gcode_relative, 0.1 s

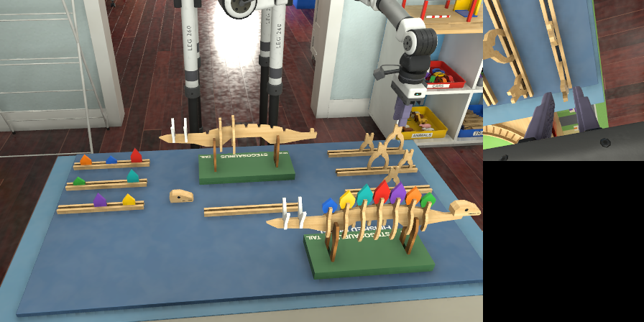R 565 439 129, 0 0 -100, -100 -1 0, 26. Base. Camera 1569 -99 739, -81 7 -59, 8 100 1

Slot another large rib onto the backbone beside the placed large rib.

G91 G1 X-0.3 Y0.1 Z-5.9
